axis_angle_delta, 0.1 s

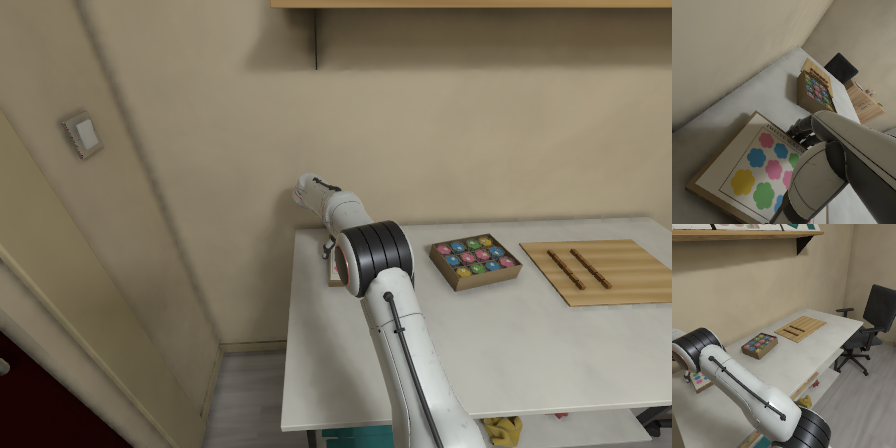R 751 52 19, -2 0 -100, -4 -100 0, 136, tips 21 -30 168, 30 156 173, 6 153 176, -18 152 172, -40 149 144. Base. Camera 29 153 699, 80 -4 -60, -5 -100 0

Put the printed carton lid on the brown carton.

position: 0.0 0.0 1.5; rotation: 0.93 -0.31 -0.19 0.1; thumb: 0.0 1.8 0.6; index: 0.0 -0.9 0.3; middle: 0.0 -0.1 -0.1; ring: 0.0 -0.1 0.0; little: 0.0 -0.3 0.2
base: 0.0 0.0 0.0
